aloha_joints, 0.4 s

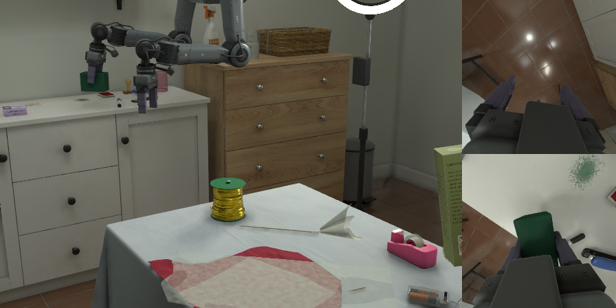R joints 4 7 -7 101 7 -96 30, 482 -262 926, 16 -9 -98, -49 -87 0, 59. L joints -13 -7 12 115 -21 -101 -25, 346 266 895, 0 0 -100, -53 -85 0, 94. Torso joints 562. Base. Camera 719 2387 1333, -30 -91 -28, -95 31 -1
[-0.230, -0.117, 0.201, 1.999, -0.359, -1.762, -0.433, 1.00, 0.071, 0.115, -0.124, 1.766, 0.128, -1.678, 0.517, 0.63, 0.562, 0.000, 0.000, 0.000]

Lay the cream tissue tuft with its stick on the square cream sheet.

[-0.232, -0.117, 0.204, 2.000, -0.359, -1.762, -0.436, 1.00, 0.071, 0.114, -0.127, 1.765, 0.128, -1.678, 0.519, 0.59, 0.562, -0.006, 0.029, 0.001]
